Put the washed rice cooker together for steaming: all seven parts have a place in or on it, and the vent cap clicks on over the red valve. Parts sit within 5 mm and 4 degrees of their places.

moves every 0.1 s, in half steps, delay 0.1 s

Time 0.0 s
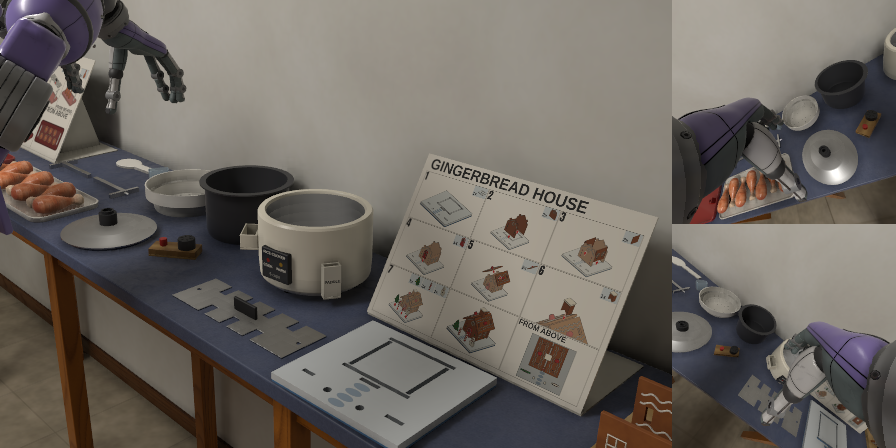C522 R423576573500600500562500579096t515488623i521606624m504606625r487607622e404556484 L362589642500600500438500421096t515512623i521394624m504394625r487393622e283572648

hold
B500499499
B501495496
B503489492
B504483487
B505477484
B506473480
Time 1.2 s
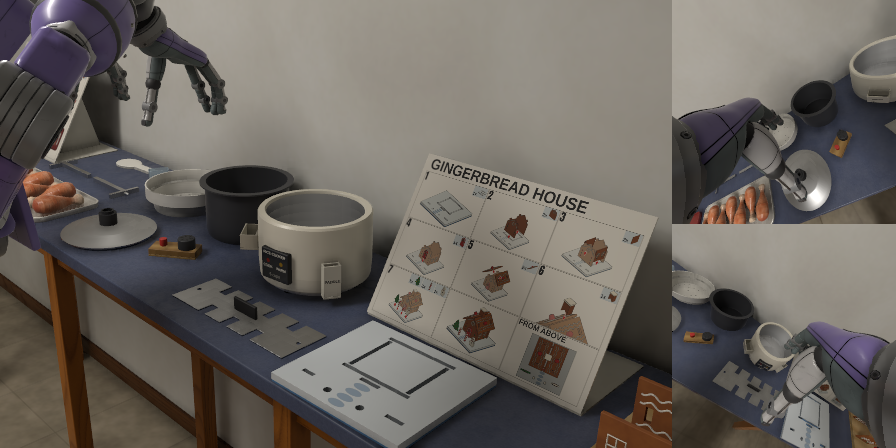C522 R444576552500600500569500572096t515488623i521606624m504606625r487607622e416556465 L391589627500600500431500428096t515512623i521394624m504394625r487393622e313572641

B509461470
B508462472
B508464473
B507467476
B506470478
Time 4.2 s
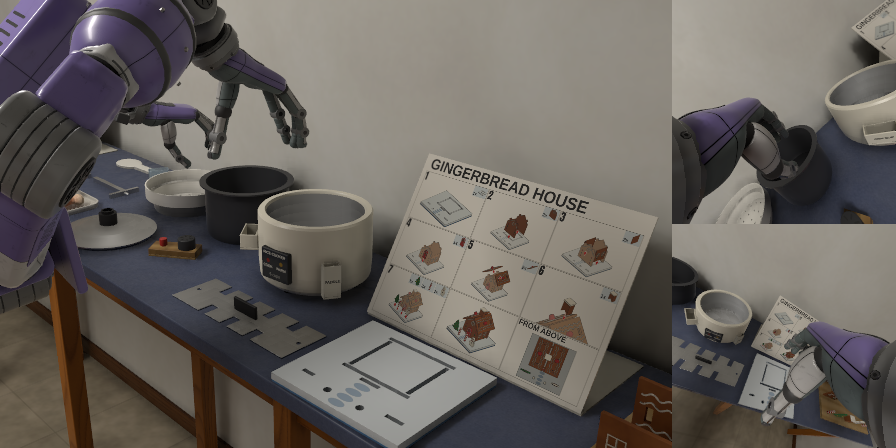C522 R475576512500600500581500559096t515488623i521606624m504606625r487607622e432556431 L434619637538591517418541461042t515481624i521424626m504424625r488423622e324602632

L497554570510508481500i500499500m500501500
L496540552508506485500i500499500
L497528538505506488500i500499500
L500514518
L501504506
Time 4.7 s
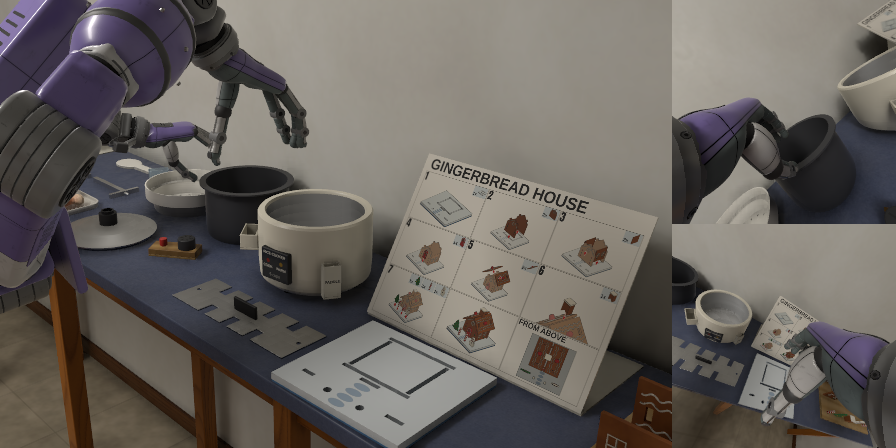C522 R475576512500600500581500559096t515488623i521606624m504606625r487607622e432556431 L433630651551584520422554469042t515481624i521425625m504424625r488424622e315609630

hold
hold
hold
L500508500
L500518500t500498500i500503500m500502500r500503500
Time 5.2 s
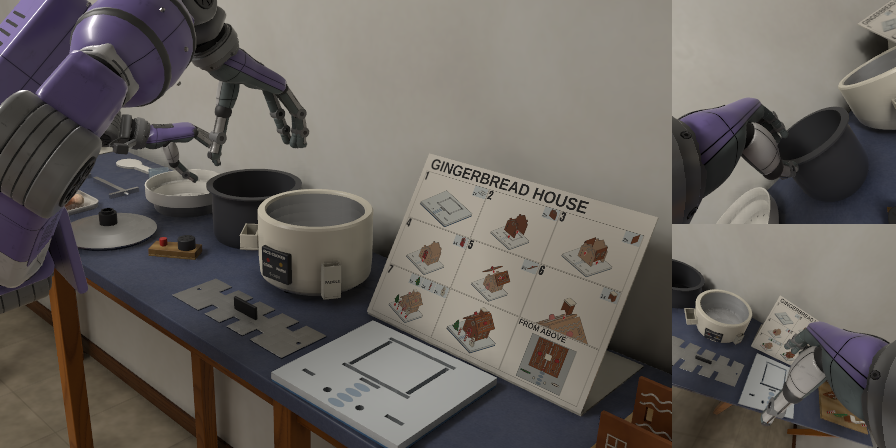C522 R475576512500600500581500559096t515488623i521606624m504606625r487607622e432556431 L433630651551584520422555469042t515481624i521425625m504424625r488424622e315609630

L500536500t500496500i500505500m500505500r500505500
L502546499t500496500i500505500r500505500
L502546499t500496500i500505500m500505500r500505500
L501534497t500496500i500505500m500505500r500505500
L500518500i500505500m500505500r500505500
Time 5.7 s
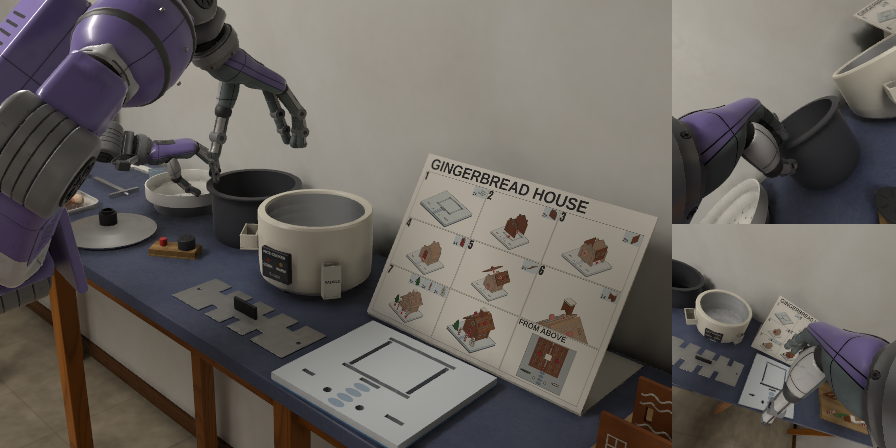C522 R475576512500600500581500559096t515488623i521606624m504606625r487607622e432556431 L434640651551584520422555469031t515477624i521431625m504430625r488431622e315611630

Lt500496500i500505500m499500500r500501500
Lt500496500i500501500m500499500
Lt500496500m500499500
Lt499496500
Lt499496500r500501500
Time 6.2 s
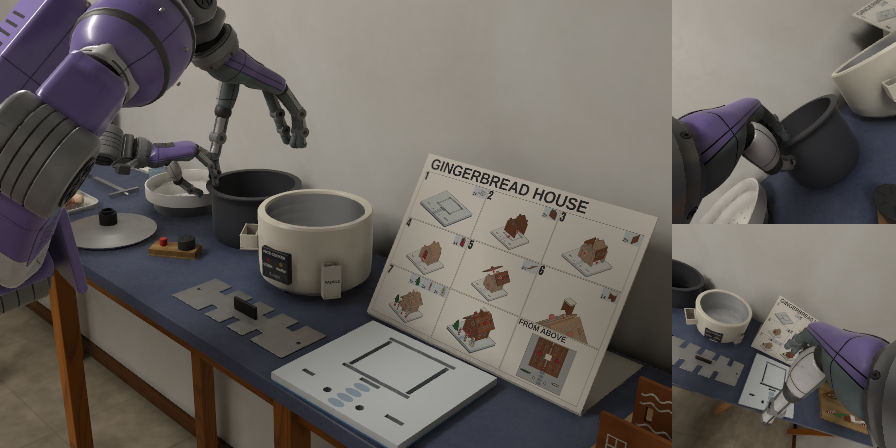C522 R475576512500600500581500559096t515488623i521606624m504606625r487607622e432556431 L434640651552583520422555470025t516471624i521433626m504429625r487431622e315611629

Lt500496500
Lt500497500r500501500
Lt500497500
Lt500497500
Lt500497500
Lt500497500
Lt500497500
Lt500497500
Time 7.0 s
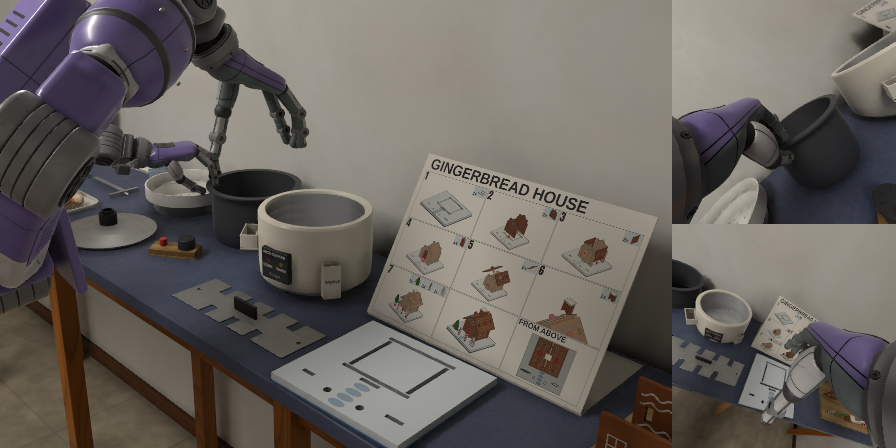C522 R475576512500600500581500559096t515488623i521606624m504606625r487607622e432556431 L434640651551583520422555470017t515463624i521433626m504429625r487431622e315611629

Lt500497500
Lt500497500
Lt500497500
Lt500497500
Lt500499499i500504499m500501500
Lt500495498i500506499m500502500
Lt500496498
L500506500
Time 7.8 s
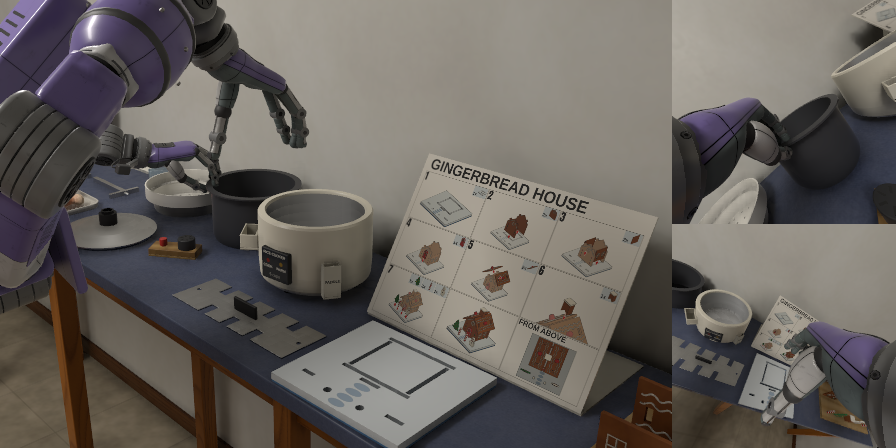C522 R475576512500600500581500559096t515488623i521606624m504606625r487607622e432556431 L434640651551583521422555470010t515457623i521434626m504429625r487431622e315611629

L500498500t500502500i500502499m500501499r500500499
L500488500t500513501i500496499m500498499r500497500
L503482496t500522501i500491500m500496500r500494500
L505480493t500521501i500490501r500494500
L510486485i500494500r500496500
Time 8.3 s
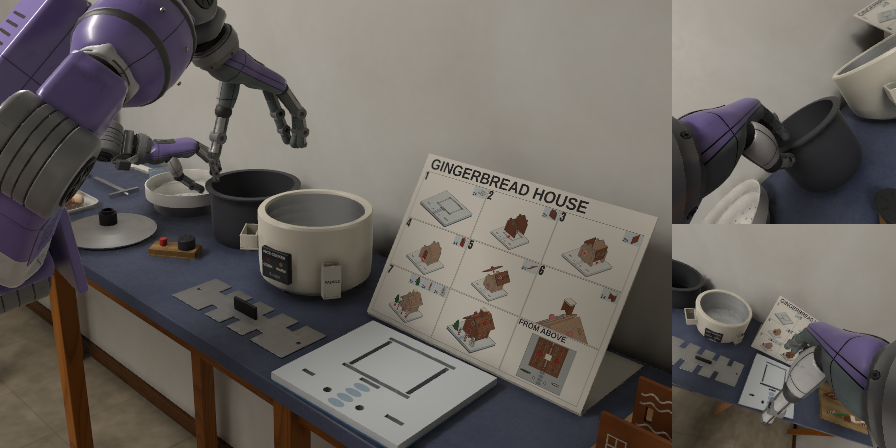C522 R475576512500600500581500559096t515488623i521606624m504606625r487607622e432556431 L434638651551584520422555469030t515473624i521429625m504426625r487427621e315611630

L515492481m500499500e514496504
L519496476i500499500e519494506
L518498474
L511500483
L505498493
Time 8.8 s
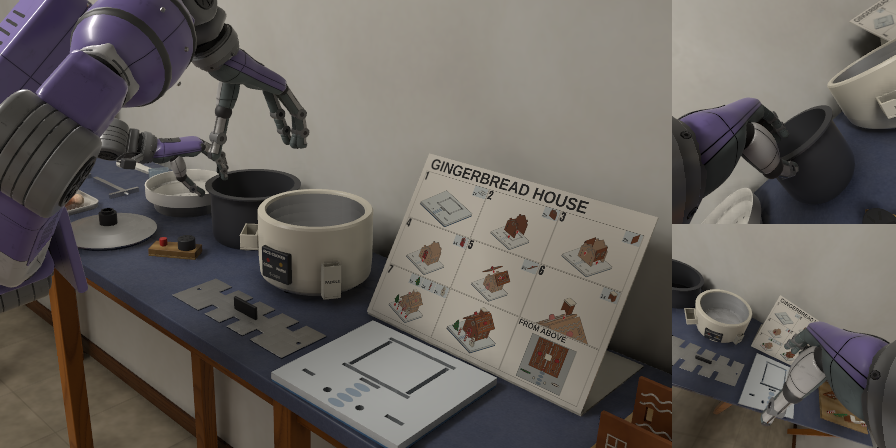C522 R475576512500600500581500559096t515488623i521606624m504606625r487607622e432556431 L438636645551584520422555469042t515482625i521425626m504425625r487424621e319610631

hold
L500500500
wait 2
L499512498t500497500i500503500m500501500r500501500
L497524499t500493500i500506500m500505500r500505500
L497528499i500506500
L497522499t500494500i500506500m500505500r500505500
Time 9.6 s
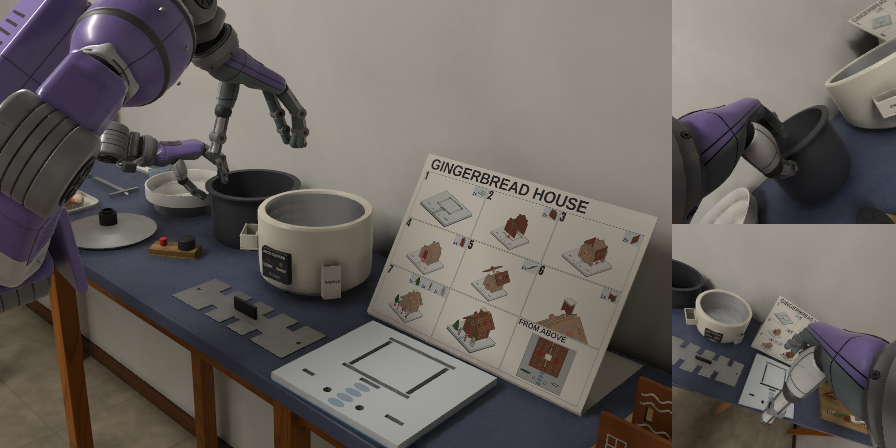C522 R475576512500600500581500559096t515488623i521606624m504606625r487607622e432556431 L438638645551584520422555469037t515479625i521427626m504426625r487426621e319611631

L499512498t500495500i500506500m500505500r500505500
L500504500t500495500i500506500m500505500r500505500
Lt500495500i500506500m500505500r500505500
Lt500495500i500506500m500505500r500505500
Lt500495500i500506500m500505500r500505500
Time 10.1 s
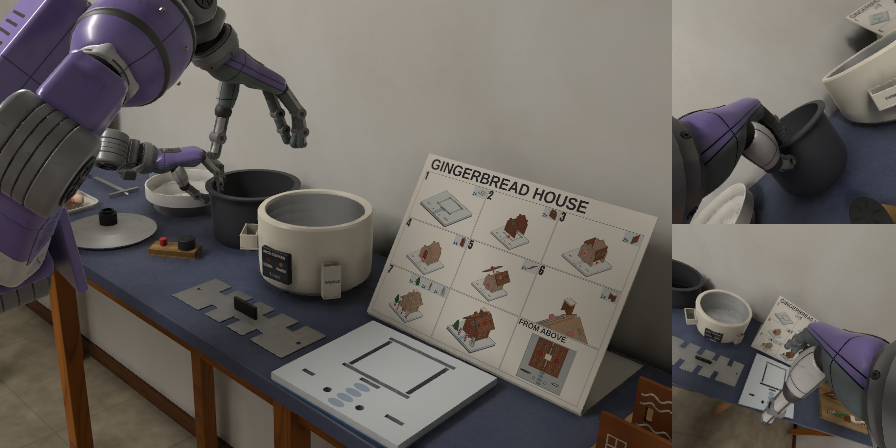C522 R475576512500600500581500559096t515488623i521606624m504606625r487607622e432556431 L438641645551584520422555469020t515471625i521437626m504435625r487434621e319612631

Lt500494500i500507500m500505500r500505500
Lt500494500i500507500m500505500r500505500
Lt500494499i500507499m500505500r501500500
Lt500499499m500505500r500499500
Li500502499m500505500
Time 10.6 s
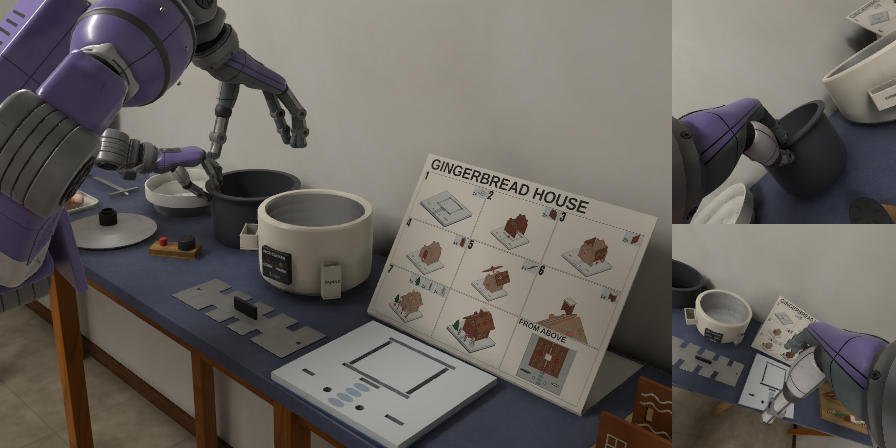C522 R475576512500600500581500559096t515488623i521606624m504606625r487607622e432556431 L438641645551584520422555469005t515464625i521445626m504442625r487439622e319612631

Lm500505500
Lt501490497i499506498m500501499r500502499
L500498500t503474490i498515494m501505497r500504499
L500484500t505461480i498523489m501509494r501506498
L498464501t506460477i498525487m501511494
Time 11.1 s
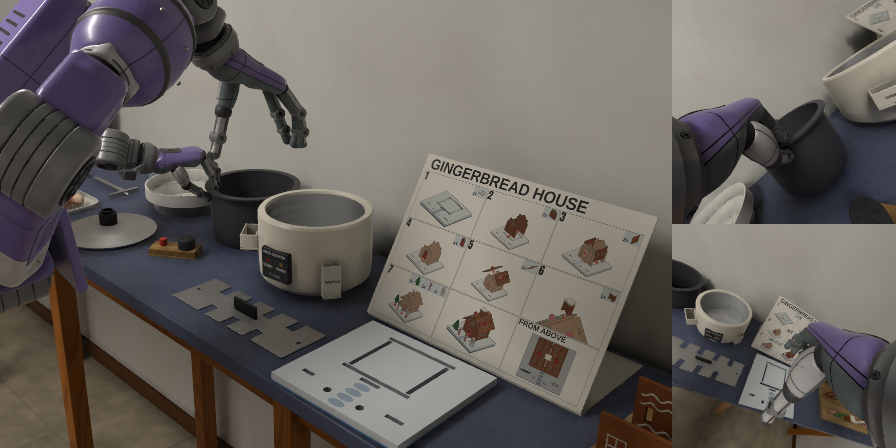C522 R475576512500600500581500559096t515488623i521606624m504606625r487607622e432556431 L438641645550584520422554469000t515462624i521447626m504447625r487439621e319612631

L491442500r501506498
L479426502502502499500t505463478i498526486
L465410507501506497500t504463479m500511494
L455398508501508497500
L455396506501508497500
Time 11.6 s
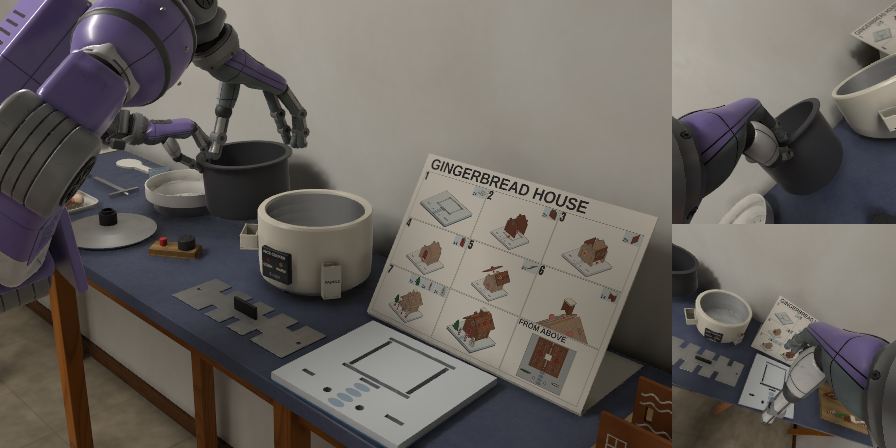C522 R475576512500600500581500559096t515488623i521606624m504606625r487607622e432556431 L433624646551584518421554471000t516460623i522447626m505448625r488442621e315608630

L469394496501508497500
L506408469501510497500
L542430439502510499500e550472514
L565452422500510500500e571470519
L573460416501508497500e579470517
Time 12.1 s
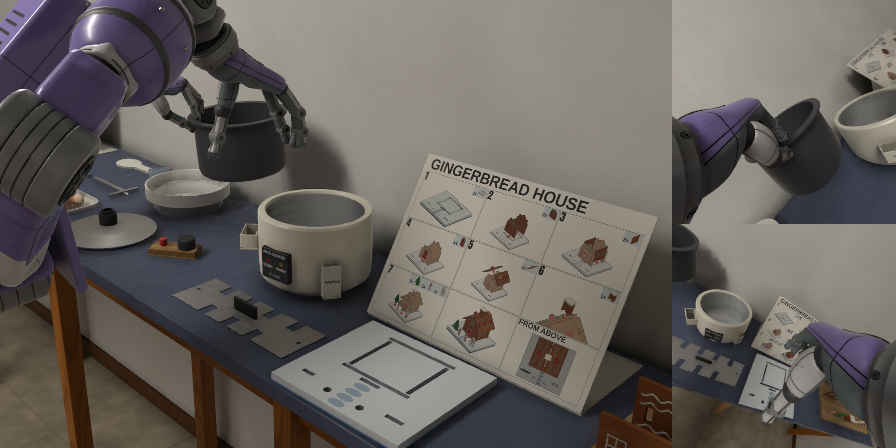C522 R475576512500600500581500559096t515488623i521606624m504606625r487607622e432556431 L433602638553584515419555478000t516460623i522447626m505448624r488442621e316603630

L571468417501508497500e582476513
L574468413501510497500e588470507
L574472413501510497500e588474503
L574476413500508496500e591474497
L573480416500508496500e590474490
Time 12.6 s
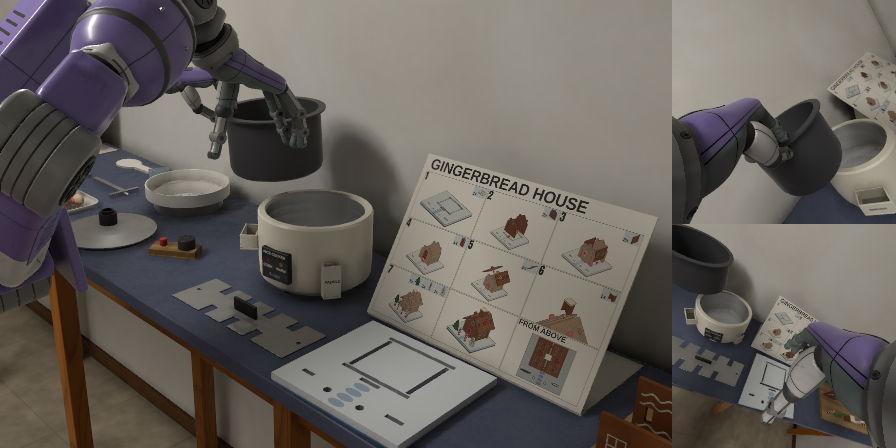C522 R475576512500600500581500559096t515488623i521606624m504606625r487607622e432556431 L453595617554584511418555484000t516460623i522447626m505448624r488442621e338595633

L571484417501508497500e587474485
L563494428501508497500
L551504439501506497500
L533514460501504497500
L517520477499504498500
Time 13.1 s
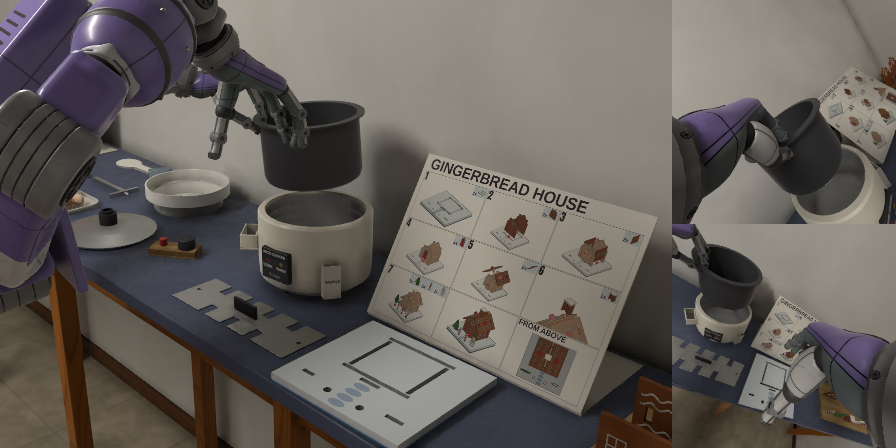C522 R475576512500600500581500559096t515488623i521606624m504606625r487607622e432556431 L469593598555583507417555490000t516460623i522447626m505448624r488442621e359590630

L507514492
hold
L500498500501500497500
hold
hold
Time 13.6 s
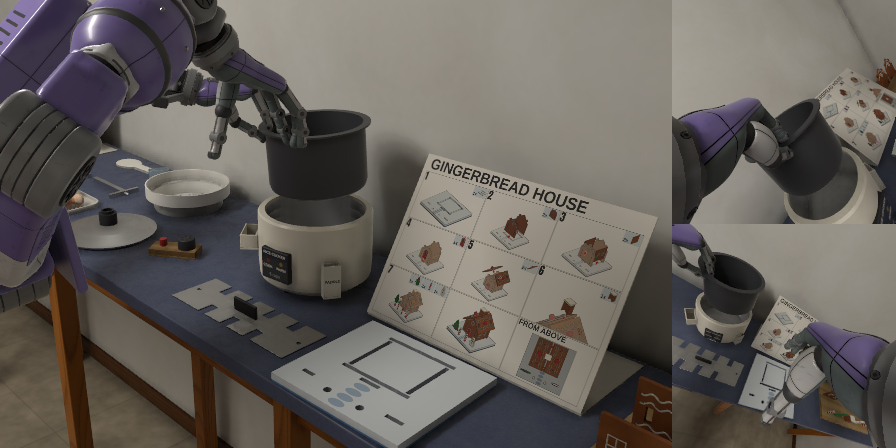C522 R475576512500600500581500559096t515488623i521606624m504606625r487607622e432556431 L471596596555583506417556490000t516460623i522447626m505448624r488442621e362591629

L500512500500500504500
L501526502501498511500
L501542502501498511500
L500552500501500506500e499512503
L500564500
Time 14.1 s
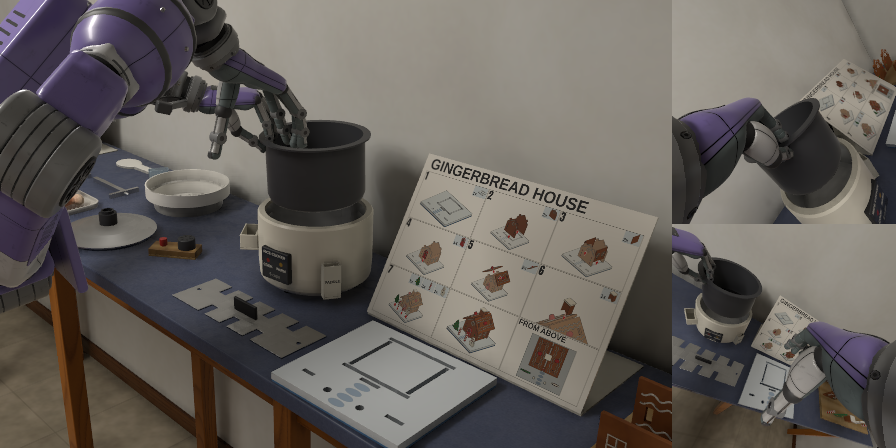C522 R475576512500600500581500559096t515488623i521606624m504606625r487607622e432556431 L471602597550587507414550490000t516460623i522447626m505448624r488442621e363592629

L500566500500500500500
L500570500
L500570500
L498568501
L500560500t503464480r500504499
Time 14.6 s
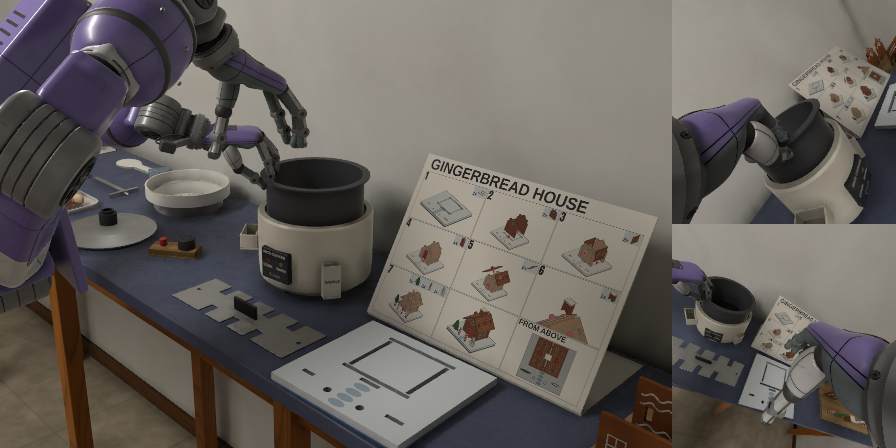C522 R475576512500600500581500559096t515488623i521606624m504606625r487607622e432556431 L471620597549587507413549490000t516460623i522447626m505448624r488442621e363600631

L500542500e500516500
L502522499e500506500
L500506500
Lr500505498
hold
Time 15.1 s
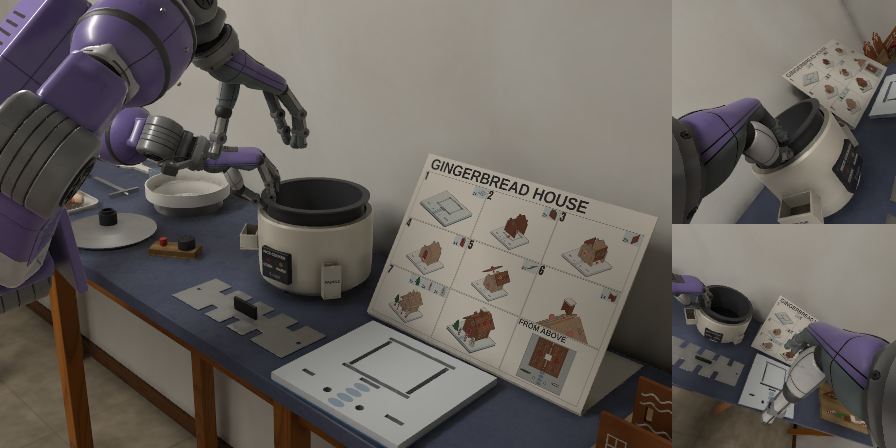C522 R475576512500600500581500559096t515488623i521606624m504606625r487607622e432556431 L471628597549587507413549490000t516460623i522447626m505448624r488443621e362605631

hold
hold
L500498500500500500500t502472486i497520490m499508496r501504499
L500496500t500490497i499507498m500503499r500501500
L500494500t500501500i500499500m501500500r500499500
